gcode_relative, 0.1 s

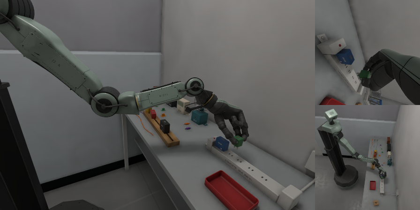R 847 -134 968, 20 -68 -70, 96 29 -1, 22, tips 19 34 148, 31 75 150, 7 75 150, -13 51 67. Base. Camera 458 -574 1287, 15 92 -36, 99 -15 3

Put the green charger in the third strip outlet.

G91 G1 X3.4 Y-3.1 Z-7.9 A-0.3 B-0.2 C0.2 S7.1
